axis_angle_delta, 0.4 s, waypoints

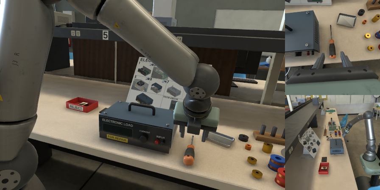R 337 -369 110, 52 -2 -85, -2 -100 1, 52. Base. Camera -194 -362 388, 91 28 -30, 31 -95 6

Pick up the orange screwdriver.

position: 0.3 0.1 -1.4; rotation: 0.09 -1.00 -0.02 3.7
base: 0.0 0.0 0.0
